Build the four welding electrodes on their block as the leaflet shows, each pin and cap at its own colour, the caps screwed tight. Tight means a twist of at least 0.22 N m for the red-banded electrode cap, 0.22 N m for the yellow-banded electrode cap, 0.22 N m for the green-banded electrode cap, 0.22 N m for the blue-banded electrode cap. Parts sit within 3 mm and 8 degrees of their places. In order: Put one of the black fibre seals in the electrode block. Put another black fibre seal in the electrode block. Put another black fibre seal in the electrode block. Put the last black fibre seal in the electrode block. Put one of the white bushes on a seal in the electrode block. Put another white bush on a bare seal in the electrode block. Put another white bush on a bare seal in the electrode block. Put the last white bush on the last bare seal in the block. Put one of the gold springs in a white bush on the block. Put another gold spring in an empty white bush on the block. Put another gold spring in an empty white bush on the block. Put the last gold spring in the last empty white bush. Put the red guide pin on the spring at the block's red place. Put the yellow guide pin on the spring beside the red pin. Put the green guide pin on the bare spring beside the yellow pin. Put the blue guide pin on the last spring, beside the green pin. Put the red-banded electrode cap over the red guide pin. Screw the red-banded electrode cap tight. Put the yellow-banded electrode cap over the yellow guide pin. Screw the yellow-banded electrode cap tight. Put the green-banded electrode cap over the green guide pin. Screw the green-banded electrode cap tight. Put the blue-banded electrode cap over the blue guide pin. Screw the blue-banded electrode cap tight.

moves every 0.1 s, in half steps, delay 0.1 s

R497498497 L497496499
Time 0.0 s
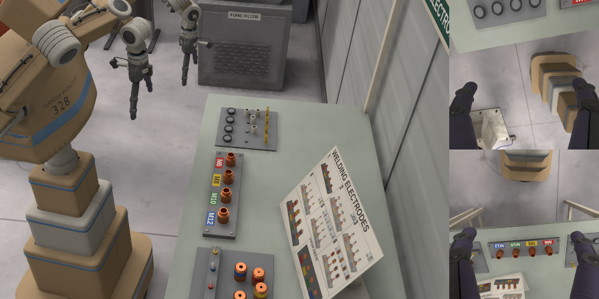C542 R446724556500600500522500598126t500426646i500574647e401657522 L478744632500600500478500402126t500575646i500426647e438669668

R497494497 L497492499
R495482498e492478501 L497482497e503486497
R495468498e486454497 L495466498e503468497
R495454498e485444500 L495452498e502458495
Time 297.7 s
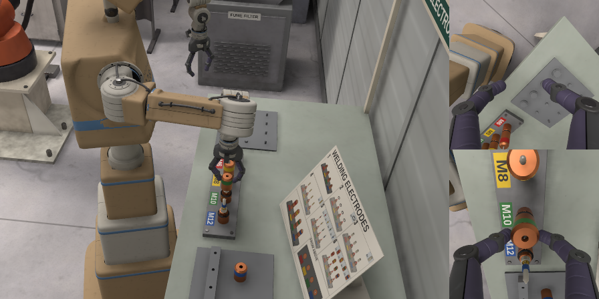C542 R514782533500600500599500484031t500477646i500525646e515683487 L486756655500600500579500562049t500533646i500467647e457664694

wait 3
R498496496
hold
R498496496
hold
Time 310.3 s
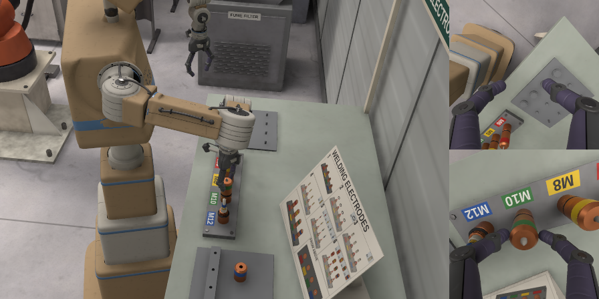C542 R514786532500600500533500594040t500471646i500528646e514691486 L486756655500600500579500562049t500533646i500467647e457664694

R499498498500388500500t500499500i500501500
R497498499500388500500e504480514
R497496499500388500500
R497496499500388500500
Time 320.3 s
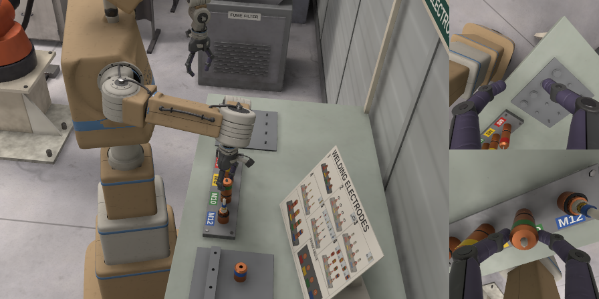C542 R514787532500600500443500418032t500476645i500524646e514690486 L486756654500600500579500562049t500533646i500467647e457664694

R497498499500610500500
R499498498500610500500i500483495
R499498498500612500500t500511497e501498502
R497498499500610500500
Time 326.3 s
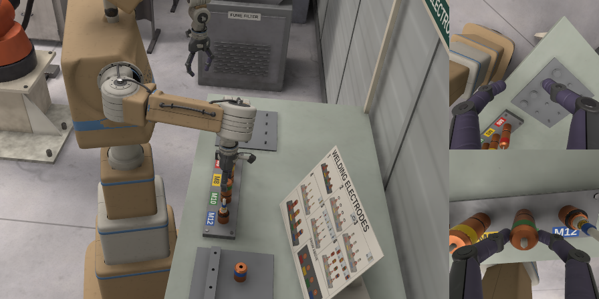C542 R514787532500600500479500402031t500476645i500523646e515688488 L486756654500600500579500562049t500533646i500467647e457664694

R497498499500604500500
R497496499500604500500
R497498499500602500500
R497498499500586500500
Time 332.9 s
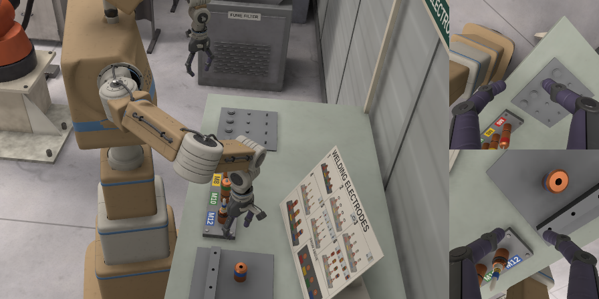C542 R523782478499600501431500428052t500465646i500534647e493680446 L486756654500600500579500562049t500533646i500467647e457664694

R504508455499464498500
R504508455500464500500
R504508455500462500500
R506508458499462498500e491508493
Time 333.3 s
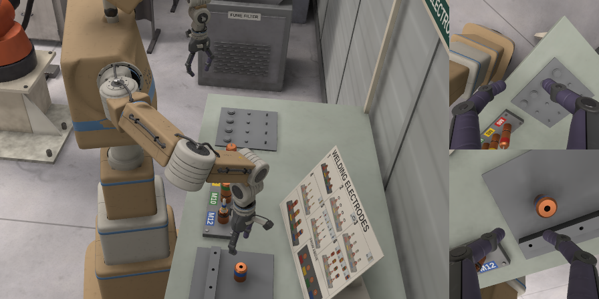C542 R524784468499600501453500412052t500465646i500534647e489682442 L486756654500600500579500562049t500533646i500467647e457664694

R505510461500468500500e491514495
R502508469500478500500
R501506478499486498500
R500506485
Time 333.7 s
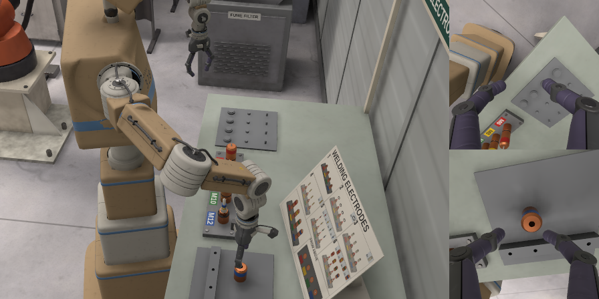C542 R525786460499600501471500404052t500465646i500534647e487684440 L486756654500600500579500562049t500533646i500467647e457664694

R499504492
R497502499
hold
R498498501
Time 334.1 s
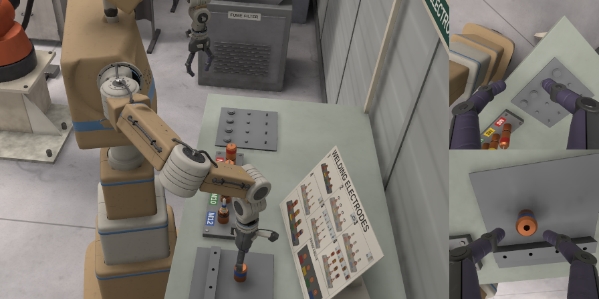C542 R526788458499600500474500403052t500465646i500534647e486685440 L486756654500600500579500562049t500533646i500467647e457664694

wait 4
R497496503
hold
R497496503
hold
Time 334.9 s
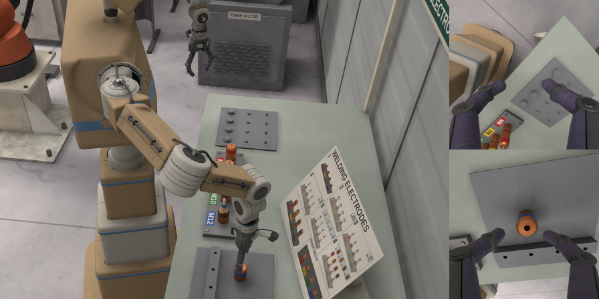C542 R526788458499600500474500404052t500465646i500534647e486685440 L486756654500600500579500562049t500533646i500467647e457664694

hold
hold
R495512498
R491526495
R493534494
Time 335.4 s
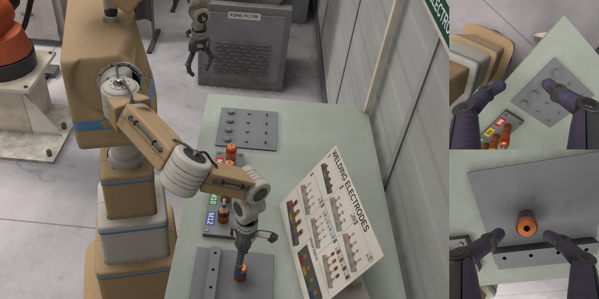C542 R525790458499600500474500403052t500465646i500534647e487685440 L486756654500600500579500562049t500533646i500467647e457664694

R495534498
R496526500
R496518500t500507500i500493500
R498510501t500504499i500495499
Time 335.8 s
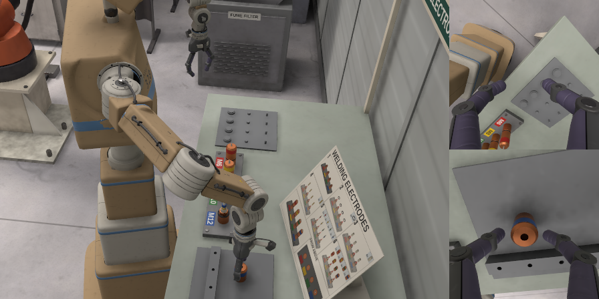C542 R525797457499600500474500403052t500465646i500534647e488689442 L486756654500600500579500562049t500533646i500467647e457664694

Rt500514497i500480495
R496498502t500506500i500494500
Ri500496501
Rt500506499i500491498
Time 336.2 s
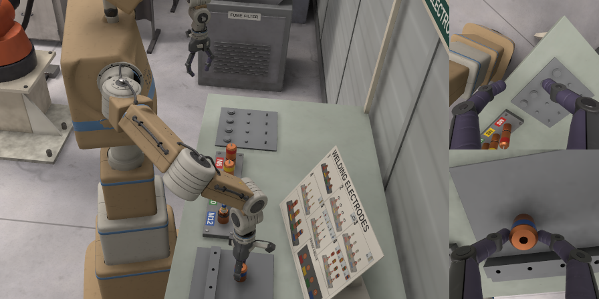C542 R525799457499600500474500403034t500474646i500525646e489690442 L486756654500600500579500562049t500533646i500467647e457664694

R498498501t500518493i500473489
Rt500526488i500462480
Rt500523491i500466484
Rt500523491
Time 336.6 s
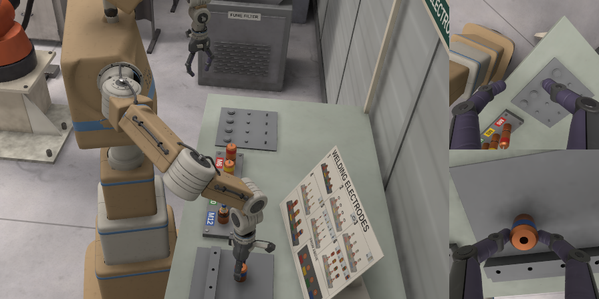C542 R525799457499600500474500403031t500476645i500523646e489690442 L486756654500600500579500562049t500533646i500467647e457664694

Ri500467485
R498494501t500522492i500467486
R498484501499496498500t500521492i500468486
R497472503499492498500
R495458513500480500500i500469486
R491448525500468500500t500520493i500469487
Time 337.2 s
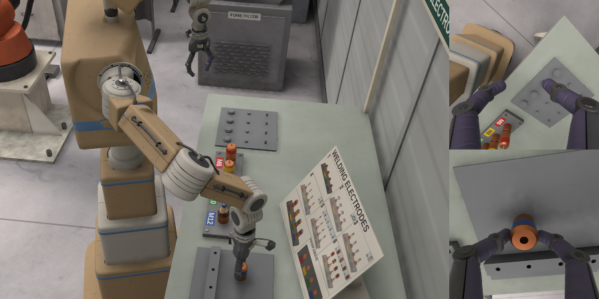C542 R525797457500600500476500403031t500476645i500523646e488689441 L486756654500600500579500562049t500533646i500467647e457664694

R490448537500464500500
R488456544498464501500
R486464549499462503500
R485468552501462502500i500471488
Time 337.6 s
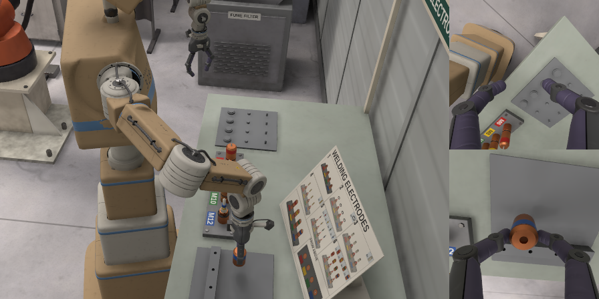C542 R523787464500600500502500400031t500476646i500523646e487684440 L486756654500600500579500562049t500533646i500467647e457664694

R485468552500462500500e519484514
R485468552500464500500t500519493i500472489e523482514
R483470553501464502500i500473489e523484518
R483470553501462502500
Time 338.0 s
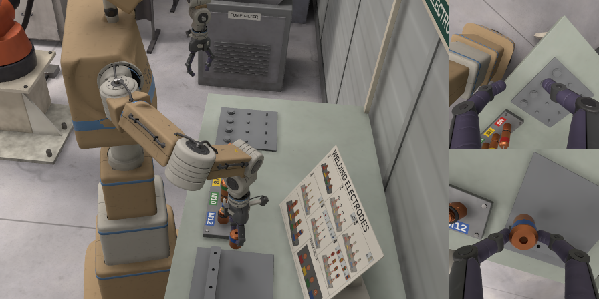C542 R520781475500600500530499405031t500476646i500523646e490681442 L486756654500600500579500562049t500533646i500467647e457664694

R486470554500462500500t500518493
R486470554500462500500
R486470554500462500500
R483470553501462502500
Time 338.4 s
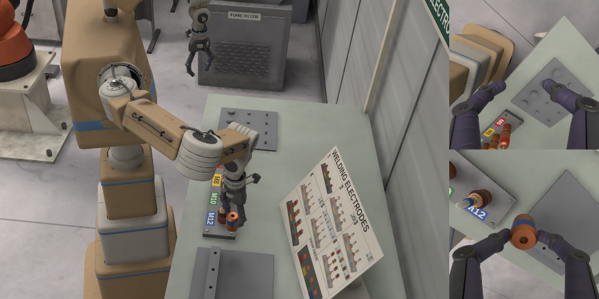C542 R518775487500600500556499417031t500476645i500523646e494678447 L486756654500600500579500562049t500533646i500467647e457664694

R483470553501464502500
R485470552500464500500
R485472552500462500500
R484478555500462500500
